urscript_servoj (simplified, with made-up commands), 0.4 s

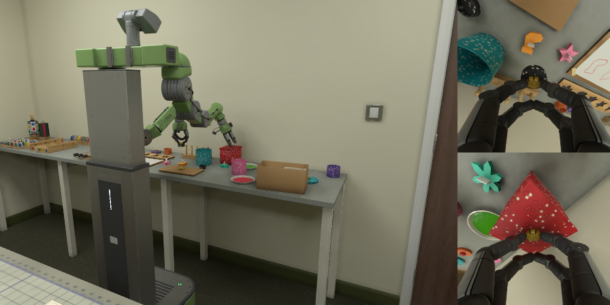R joints -12 49 8 44 123 107 117, 736 -165 135, 28 -34 -90, 77 63 0, 20, tips 18 -19 145, 18 18 146, -18 6 142, -18 -6 142. L joints -17 2 38 87 108 143 70, 557 123 159, 33 17 -93, -45 89 0, 18, tips 18 17 146, 18 -18 146, -18 -5 142, -18 5 141. Torso joints 744. Base. Camera -1112 -1058 544, 87 44 -22, 45 -89 0
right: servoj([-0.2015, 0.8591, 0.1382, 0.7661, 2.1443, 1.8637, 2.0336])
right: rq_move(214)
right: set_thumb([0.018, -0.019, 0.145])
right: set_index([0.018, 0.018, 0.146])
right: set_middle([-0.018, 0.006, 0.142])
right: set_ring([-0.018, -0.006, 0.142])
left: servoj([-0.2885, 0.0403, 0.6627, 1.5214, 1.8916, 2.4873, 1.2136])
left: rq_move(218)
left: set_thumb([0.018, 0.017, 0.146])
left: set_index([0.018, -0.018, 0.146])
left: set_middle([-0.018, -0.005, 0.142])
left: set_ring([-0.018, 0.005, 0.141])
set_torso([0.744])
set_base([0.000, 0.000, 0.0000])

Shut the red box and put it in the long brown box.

right: servoj([-0.1862, 0.8921, 0.1021, 0.7256, 2.1996, 1.8264, 2.0524])
right: rq_move(244)
right: set_thumb([0.018, -0.009, 0.141])
right: set_index([0.018, 0.004, 0.141])
right: set_middle([-0.018, 0.003, 0.140])
right: set_ring([-0.018, -0.003, 0.140])
left: rq_move(247)
left: set_thumb([0.018, -0.009, 0.134])
left: set_index([0.018, 0.020, 0.125])
left: set_middle([-0.018, 0.017, 0.129])
left: set_ring([-0.018, -0.016, 0.129])
set_base([0.000, 0.000, 0.0002])
